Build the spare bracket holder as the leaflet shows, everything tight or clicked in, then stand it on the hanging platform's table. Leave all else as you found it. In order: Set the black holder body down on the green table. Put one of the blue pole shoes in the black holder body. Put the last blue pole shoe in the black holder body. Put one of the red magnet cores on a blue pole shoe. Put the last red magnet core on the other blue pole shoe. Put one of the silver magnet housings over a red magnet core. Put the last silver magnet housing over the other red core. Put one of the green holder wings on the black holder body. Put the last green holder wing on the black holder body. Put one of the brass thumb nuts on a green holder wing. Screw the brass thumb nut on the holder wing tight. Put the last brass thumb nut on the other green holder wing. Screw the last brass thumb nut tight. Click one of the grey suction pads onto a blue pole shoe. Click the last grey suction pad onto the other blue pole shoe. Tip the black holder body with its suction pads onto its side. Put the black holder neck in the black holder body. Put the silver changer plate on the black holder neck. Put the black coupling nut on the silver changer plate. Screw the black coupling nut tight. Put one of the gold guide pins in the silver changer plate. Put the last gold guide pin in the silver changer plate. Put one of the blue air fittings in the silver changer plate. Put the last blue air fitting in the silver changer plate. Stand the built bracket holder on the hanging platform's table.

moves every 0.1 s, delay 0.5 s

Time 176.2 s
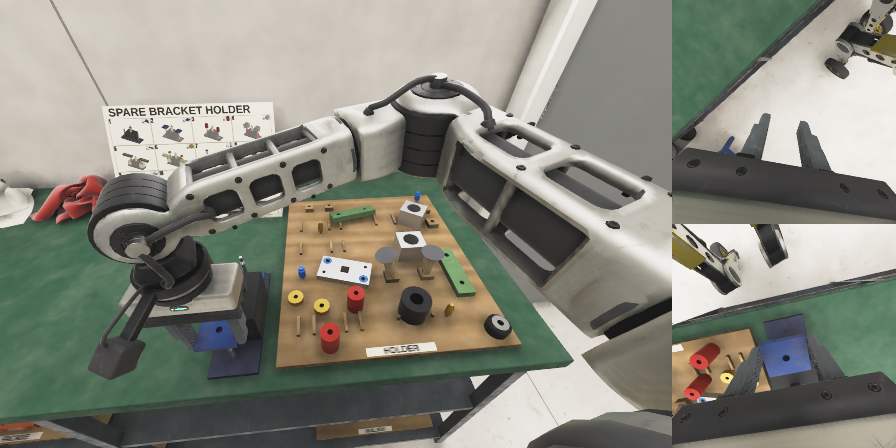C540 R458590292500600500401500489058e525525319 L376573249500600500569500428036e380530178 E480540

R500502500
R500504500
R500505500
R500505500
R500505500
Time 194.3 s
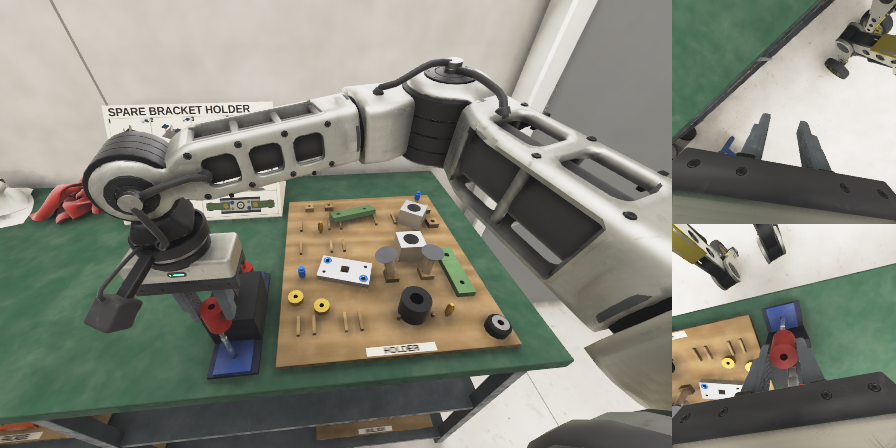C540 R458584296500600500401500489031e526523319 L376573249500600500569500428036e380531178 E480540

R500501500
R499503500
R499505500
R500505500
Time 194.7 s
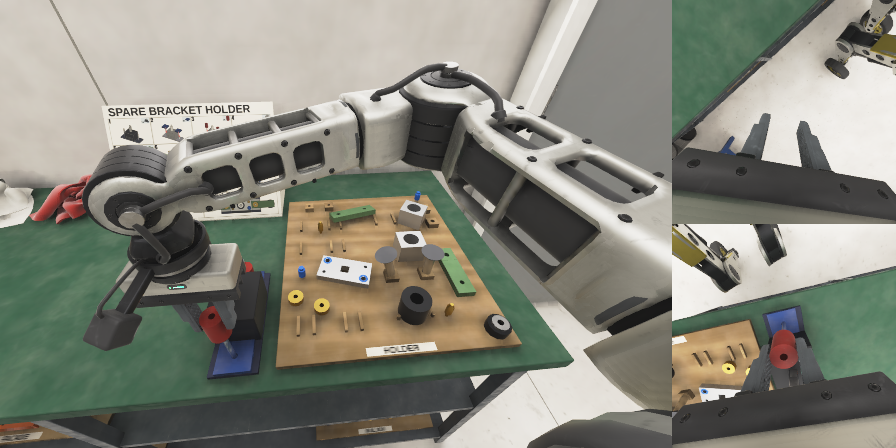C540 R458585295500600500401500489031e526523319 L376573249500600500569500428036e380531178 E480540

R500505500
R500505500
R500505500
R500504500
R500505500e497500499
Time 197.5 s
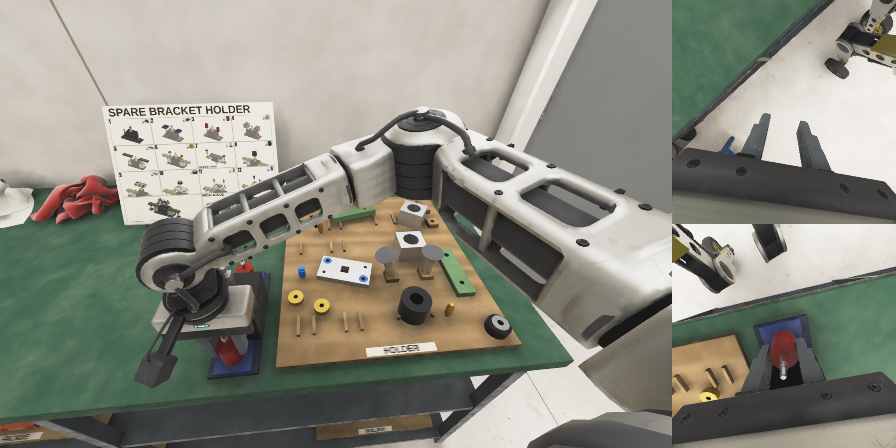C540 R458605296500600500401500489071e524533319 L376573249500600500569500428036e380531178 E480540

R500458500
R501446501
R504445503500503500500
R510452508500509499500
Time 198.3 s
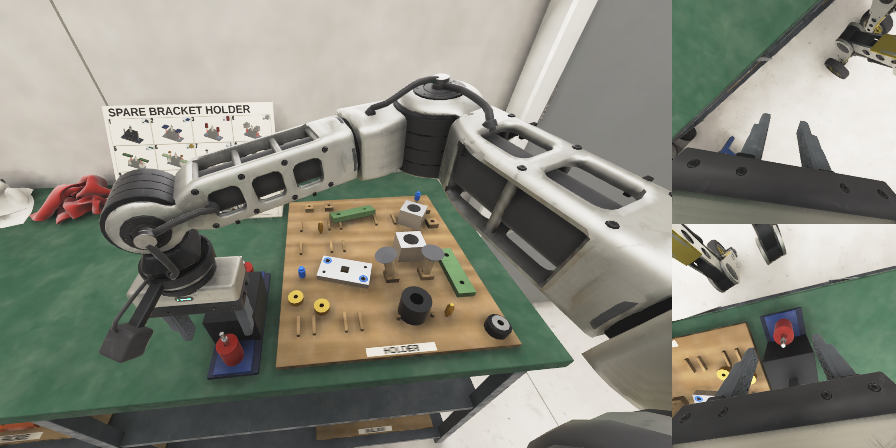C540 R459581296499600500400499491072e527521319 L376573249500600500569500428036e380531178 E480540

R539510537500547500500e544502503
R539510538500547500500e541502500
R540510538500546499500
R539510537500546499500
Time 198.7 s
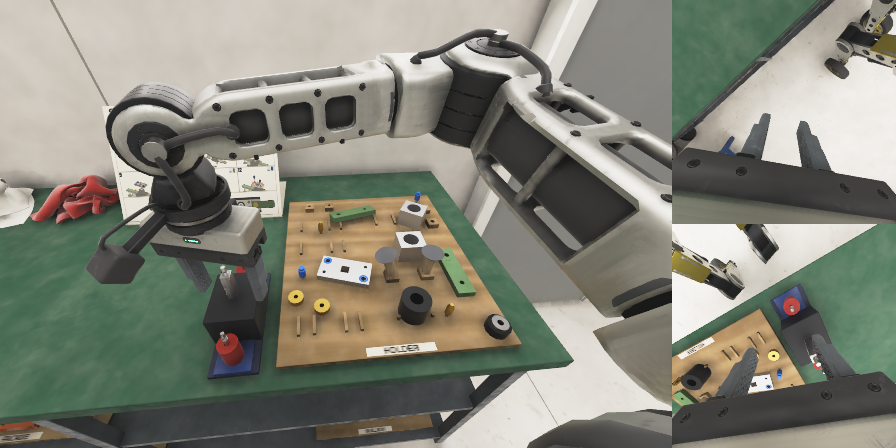C540 R469575306500600500406500533072e542517322 L376573249500600500569500428036e380531178 E480540

R539509537500546500500
R539510537500546500500
R539510537500546500500
R539510537500546499500
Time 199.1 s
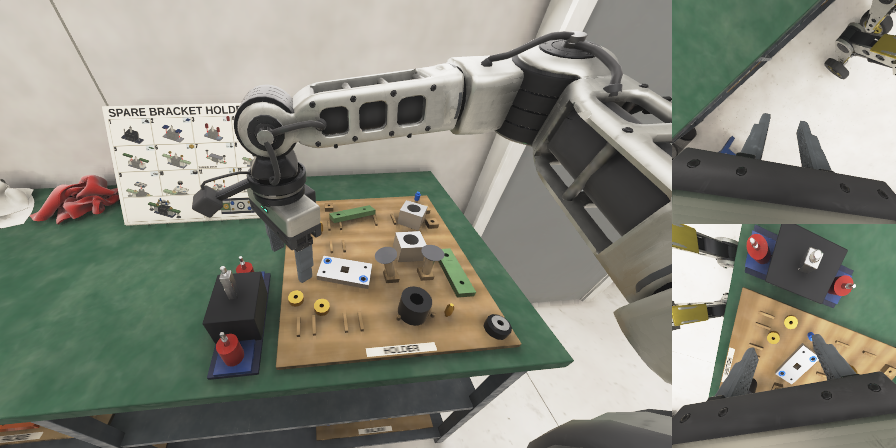C540 R488580325500600500458500591072e560518322 L376573249500600500569500428036e380531178 E480540

R539509538500546499500e520503493
R539510538501546499500e516503494
R539509537501547500500e513503495
R539510537500546500500
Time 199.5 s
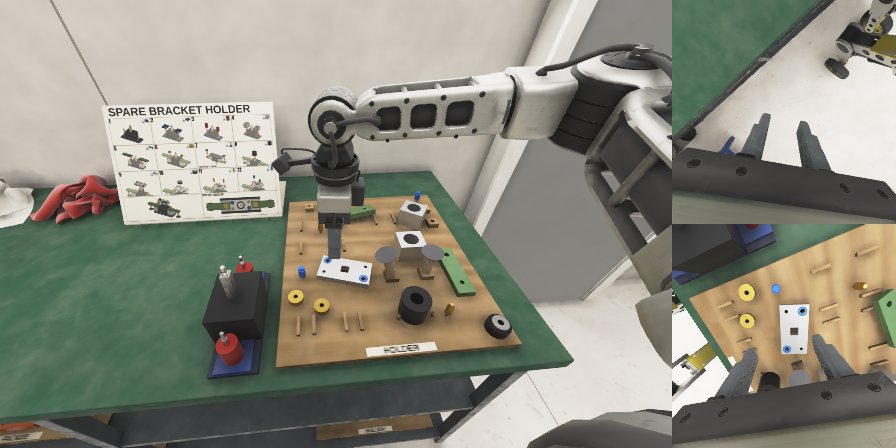C540 R503584339500600499519501598072e574521320 L376572249500600500569500428036e380531178 E480540

R539509538500546500500
R539510537500546499500
R539510536501545499500
R536509535501543499500
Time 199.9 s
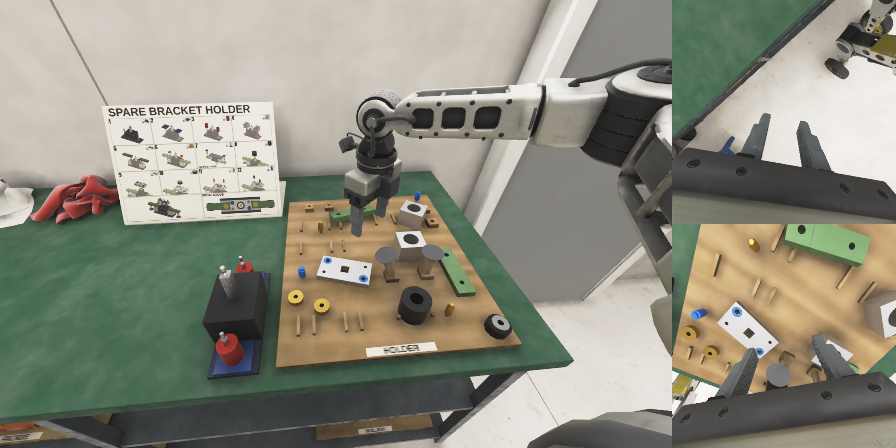C540 R521588356500600500579500561072e581523318 L376573249500600500569500428036e380531178 E480540

R528507528501534500500
R519504519501523500500
R509502510500512500500
hold
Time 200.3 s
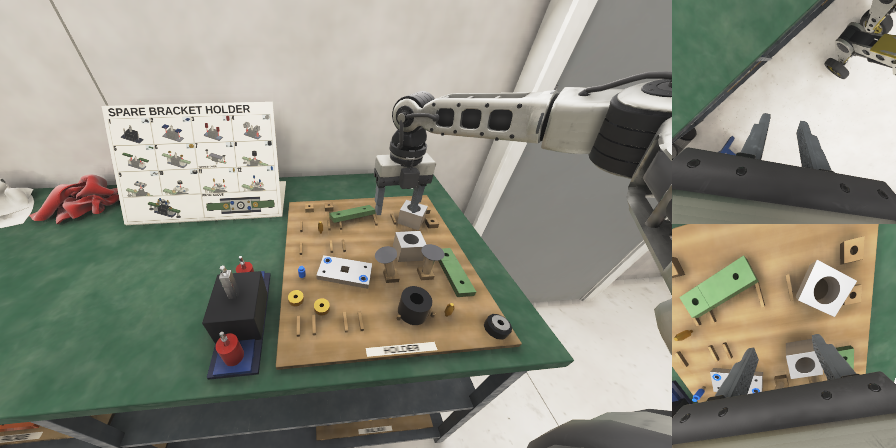C540 R540593375500600499599500486072e582526317 L376573249500600500569500428036e380531178 E480540

hold
R500500500
R500501500
R500506500
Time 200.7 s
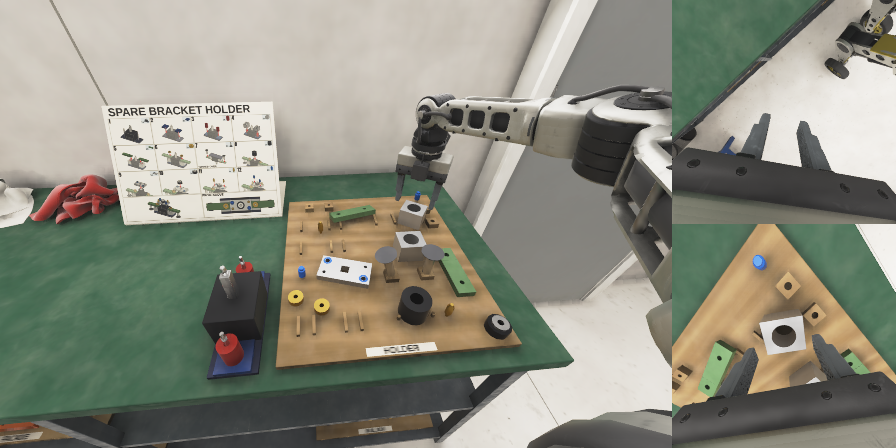C540 R550595384500600500587500450072e579529319 L376573249500600500569500428036e380531178 E480540

R499513499
R499517499501499500500
R499517500
R500516500
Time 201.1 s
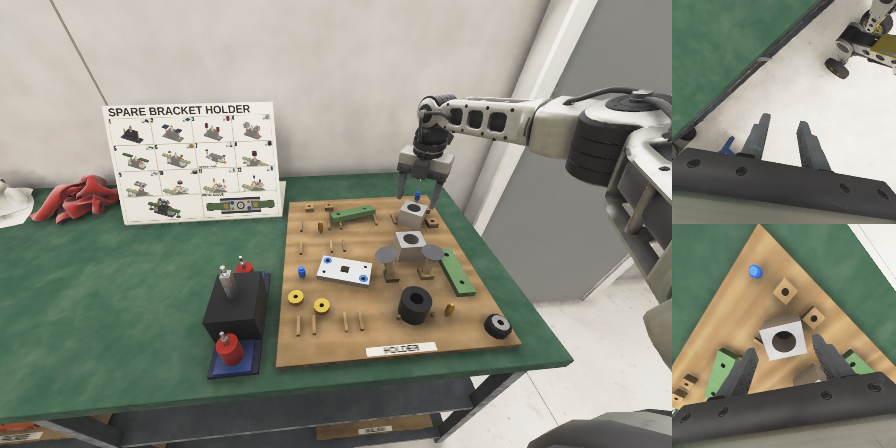C540 R549596384500600500586500450072e579529319 L376573249500600500569500428036e380531178 E480540

R500513500
R500508500
hold
hold
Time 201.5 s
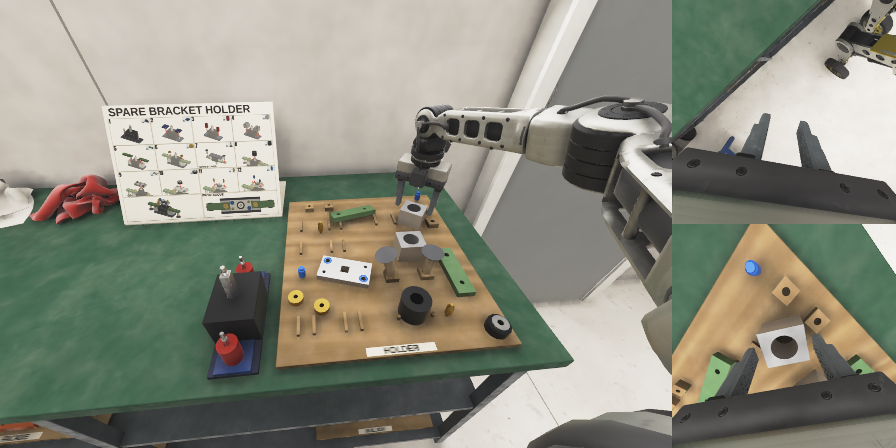C540 R549603384500600500587500450072e579532319 L376573249500600500569500428036e380531178 E480540

hold
R500500500500500500460
R500500500500500500460
R500500500500500500460
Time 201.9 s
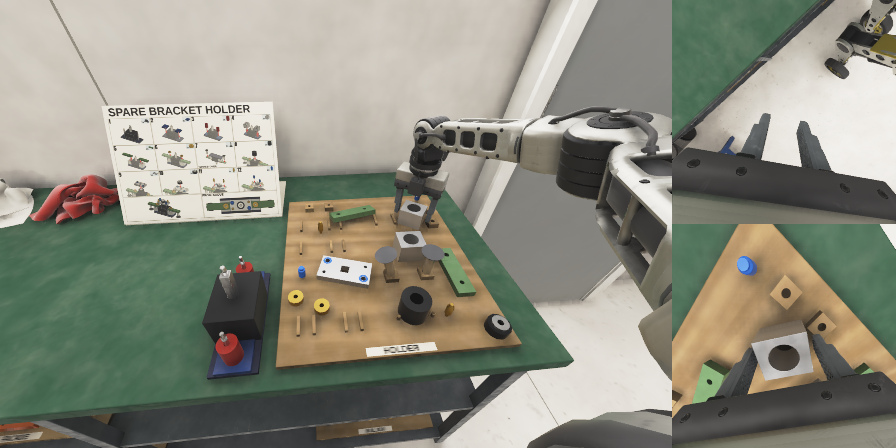C540 R549606384500600500587501450072e578533320 L376573249500600500569500428036e380531178 E480540

R500500500500500500490
R500493500500500500490
R499482500500500500490
R488476494500498500500
R470477483500494500500e501483499
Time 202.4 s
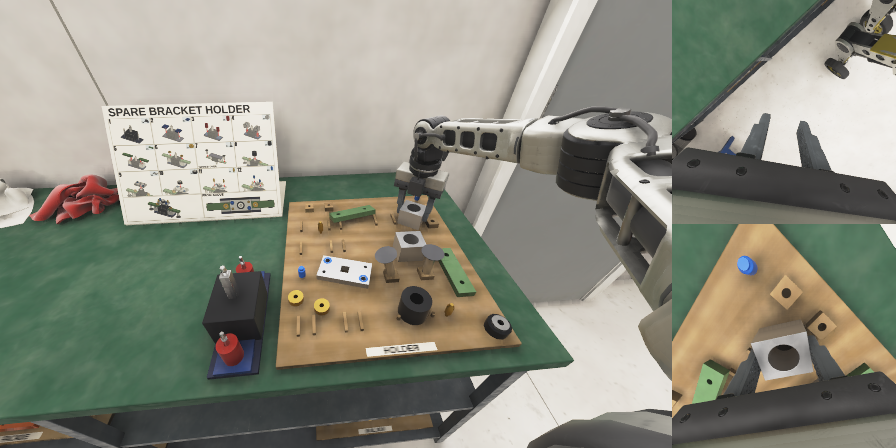C540 R549606384500600500587500450057e578533320 L376573249500600500569500428036e380531178 E480540

R456482474500492500500
R450487471500491500500
R448491470499490500500
R447491470499490500500
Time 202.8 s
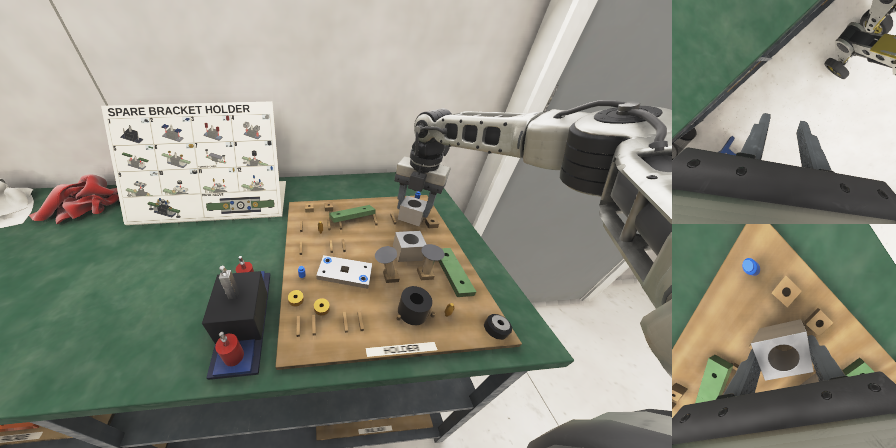C540 R547600382500600500587500452057e579530319 L376573249500600500569500428036e380531178 E480540

R447491470500490500500
R448491470500490500500
R448491470500490500500
R448490470500490500500
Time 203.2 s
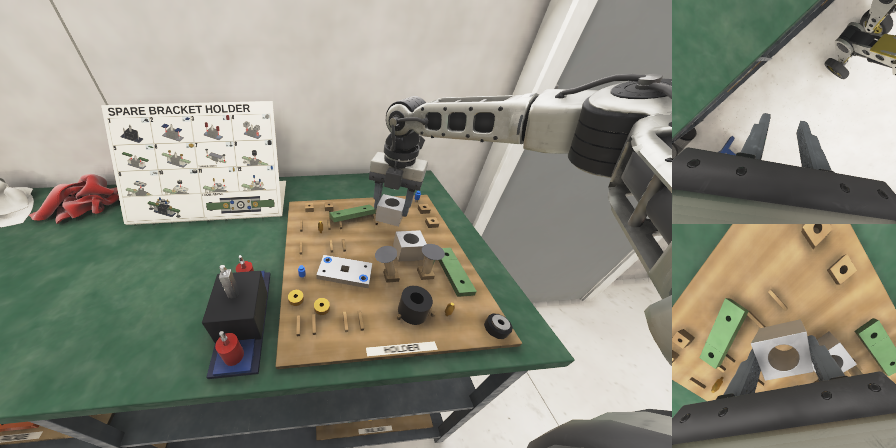C540 R526593370500600500593500464057e576525320 L376572249500600500569500428036e380531178 E480540

R448490470500490500500e464492504
R447491471500490501500e461491502
R448491470499490501500
R448491470499491500500
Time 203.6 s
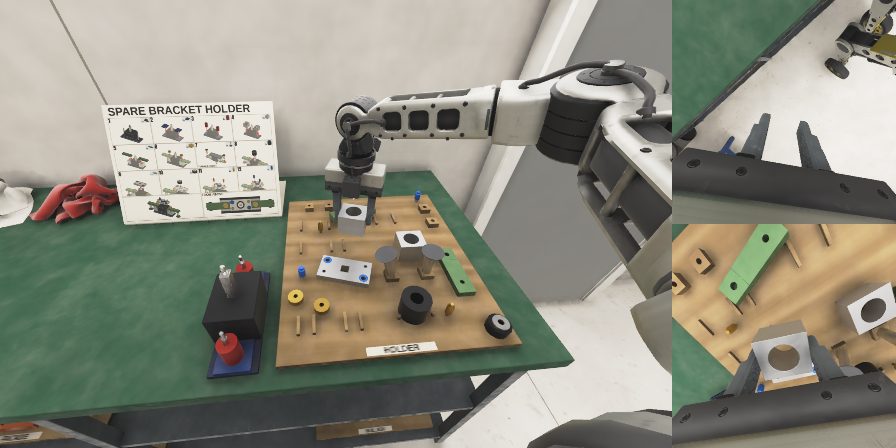C540 R503590357500600500598500479057e565522322 L376572249500600500569500428036e380531178 E480540

R449491471500491500500
R451492472500490500500
R459493476500492501500
R470494482500494501500
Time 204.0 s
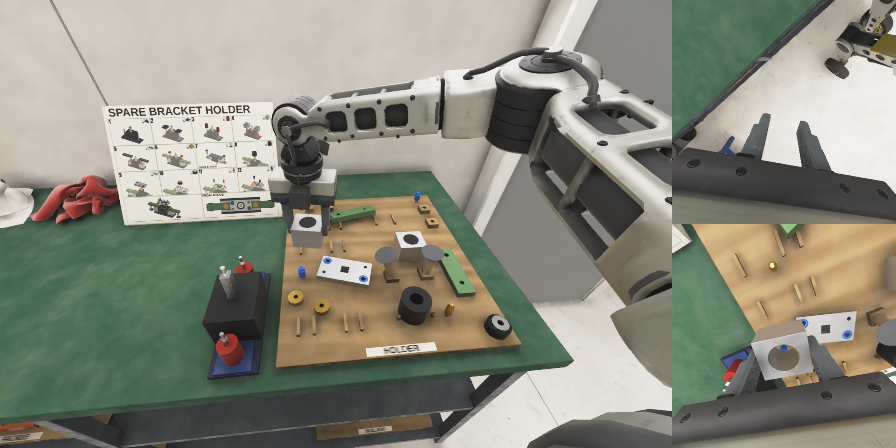C540 R480586343500600500600500494057e548520323 L376573249500600500569500428036e380531178 E480540

R483496490
R493498496500499500500
hold
hold
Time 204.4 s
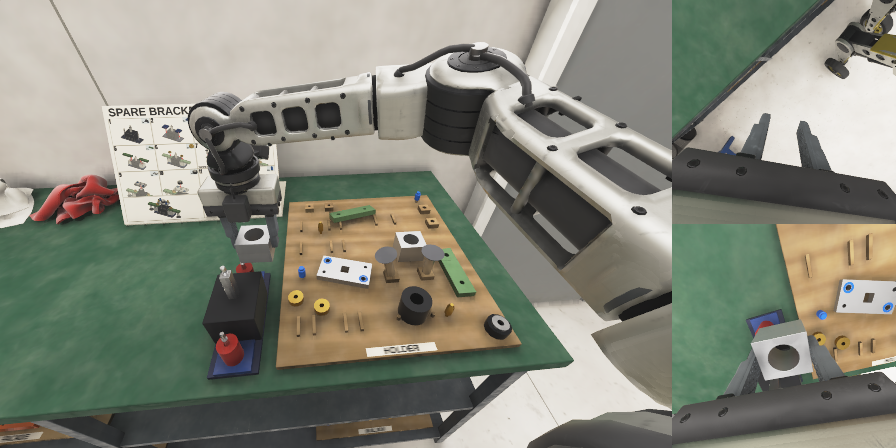C540 R457583330500600500600500509057e530519320 L376573249500600500569500428036e381531178 E480540

R500503507
R500508513
R500515511
R500520505501500500500
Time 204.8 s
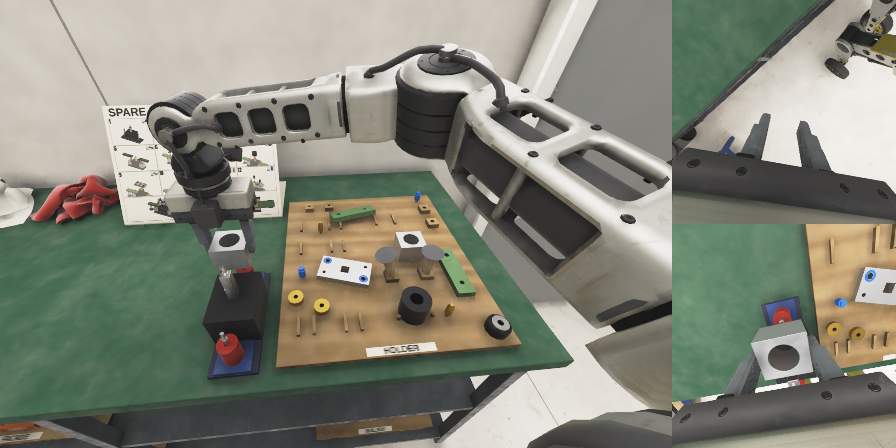C540 R454582328500600500599500511057e525519318 L376573249500600500569500428036e380531178 E480540

R500520502
R500515500
R500508500
hold
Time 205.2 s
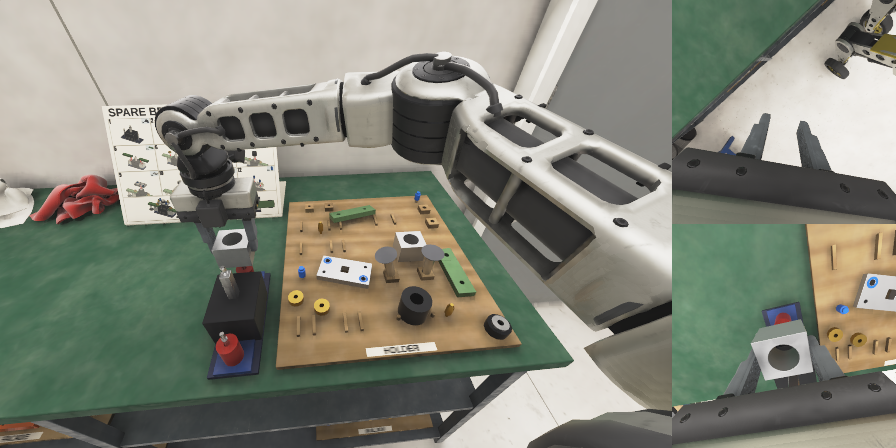C540 R454586332500600499599500511057e524522318 L376573249500600500569500428036e380531178 E480540

hold
hold
R500500500
R500501500
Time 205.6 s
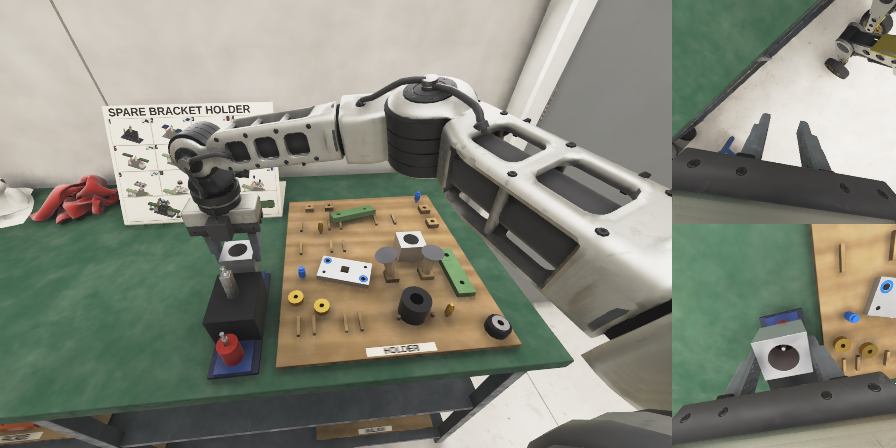C540 R454593333500600500599500511057e524526319 L376573249500600500569500428036e380531178 E480540

R500503500
R500504500
R500503499
R500501499
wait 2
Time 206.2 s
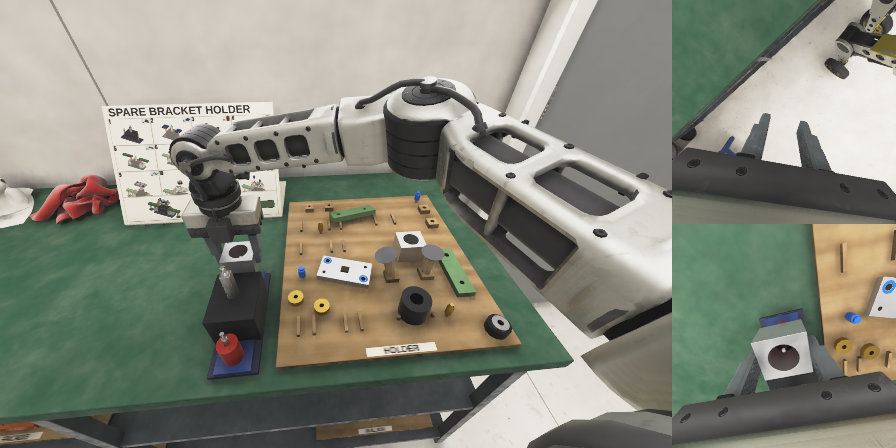C540 R454594333500600500599500511057e524526319 L376573249500600500569500428036e380531178 E480540

R500511500
R500522500
R500523500
R500517500
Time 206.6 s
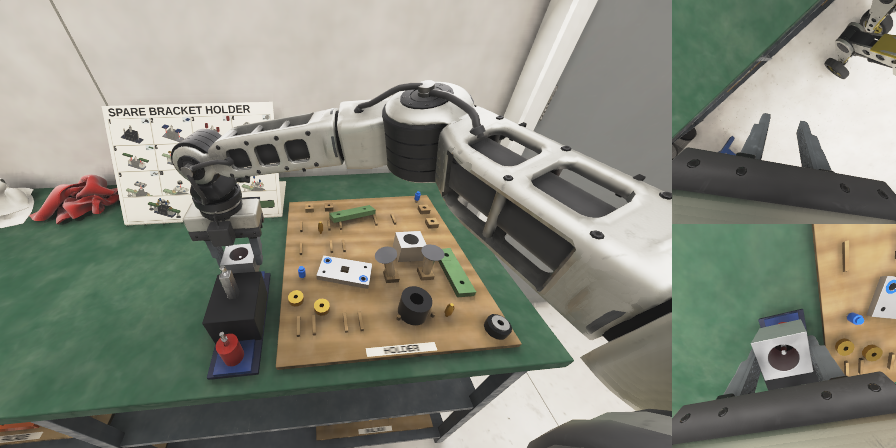C540 R454595332500600500599500511057e524527319 L376573249500600500569500428036e380531178 E480540

R500508500
hold
hold
R500501500500500500515
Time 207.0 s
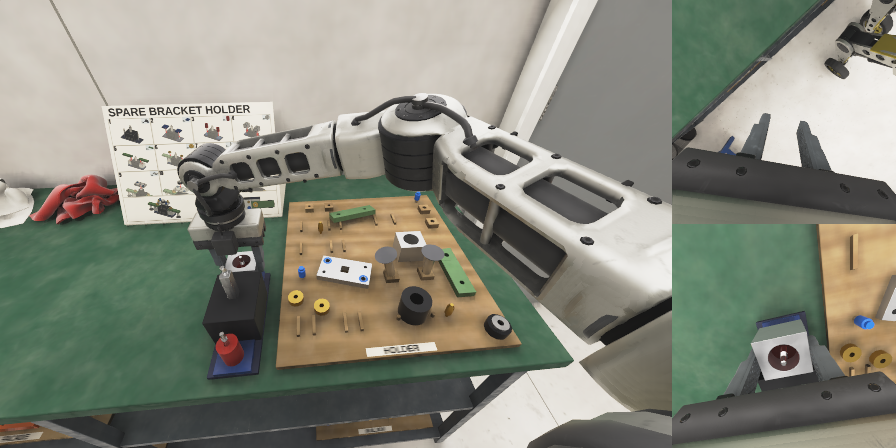C540 R454603332500600500599500511057e523531319 L376573249500600500569500428036e380531178 E480540

hold
hold
hold
R500494500
R500484500
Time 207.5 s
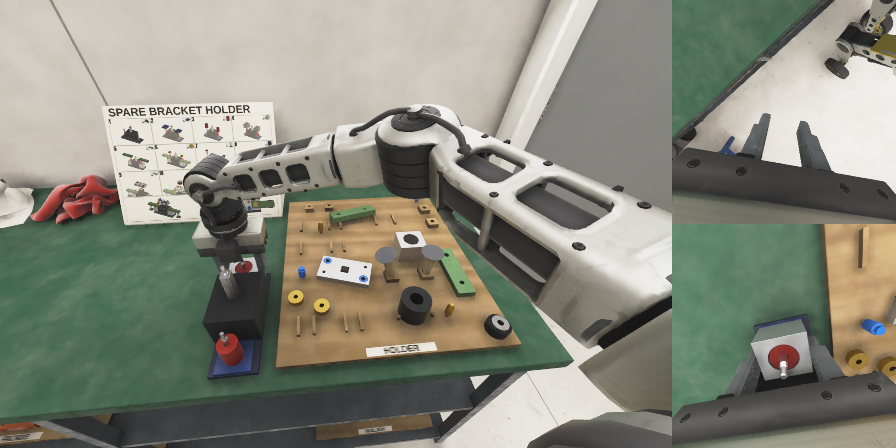C540 R454605332500600500599500511057e523532319 L376573249500600500569500428036e380531178 E480540

R501470500
R501457500
R512459503
R532474508
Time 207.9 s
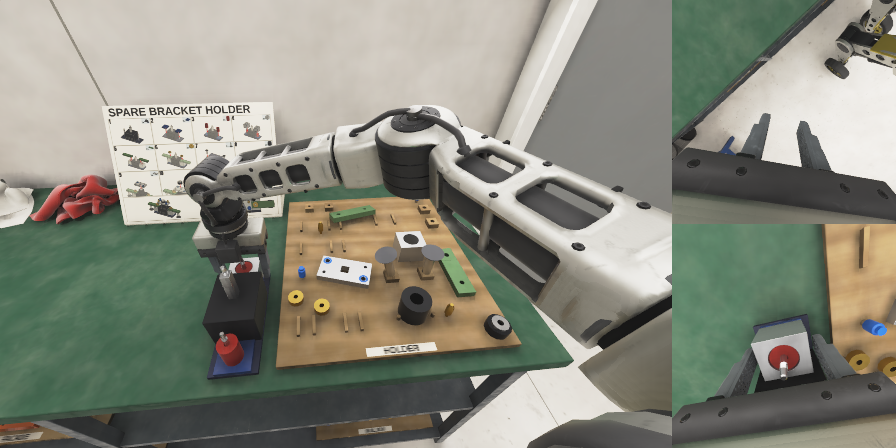C540 R454604332500600500599500511072e523532319 L376573249500600500569500428036e380531178 E480540

R548490512
R554501513499501500500
R554507513e550498505
R554508514e549498501
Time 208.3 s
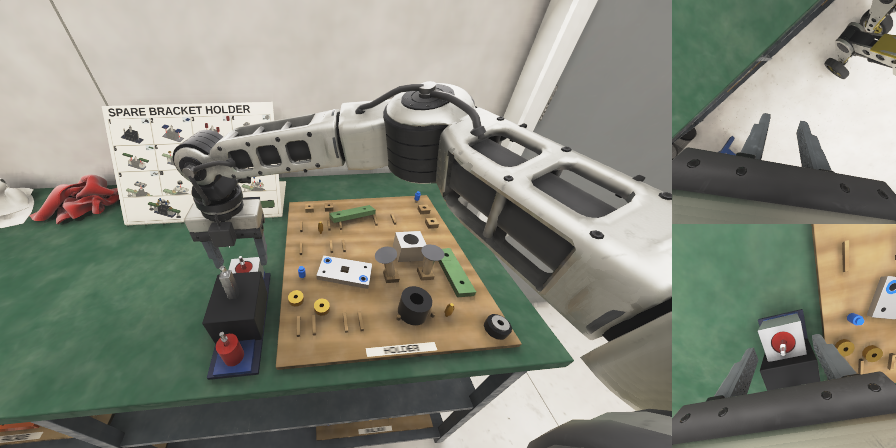C540 R456588333500600501599500511072e527523320 L376573249500600500569500428036e381531178 E480540

R555507514
R556507513500501500500
R555507513
R554507514
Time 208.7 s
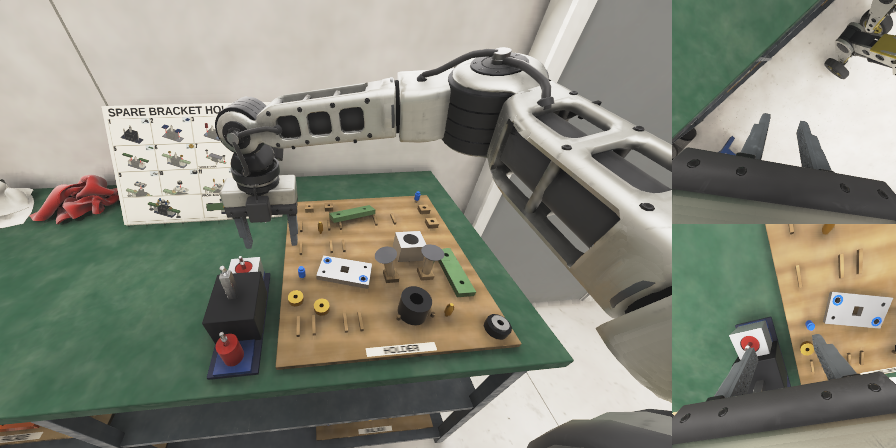C540 R478587339500600500600500510072e548520323 L376573249500600500569500428036e380531178 E480540

R554507514
R555508513
R553507513500501499500
R551506512e530503483
